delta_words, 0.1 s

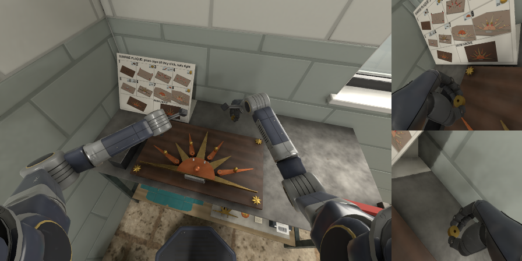R 189 591 529, 0 100 4, -6 -3 100, 16, tips 14 31 124, 24 63 126, 5 60 125, -10 43 56, -22 42 50. L -165 585 436, -2 100 5, 51 5 -86, 17, tips 15 -30 124, 23 -63 125, 6 -62 125, -10 -43 56, -22 -41 51. Base. Head 0 53. Camera 684, 0 80 60, 100 0 0

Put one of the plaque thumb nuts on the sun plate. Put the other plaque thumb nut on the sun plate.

R right 0 close 15t503520493i498489496m500492497r500500500l501499501 L right 51 down 3 near 37 tipnear 1 ccw 5 close 15t502482494i499510497m500509496r500500500l500500500 B500500500
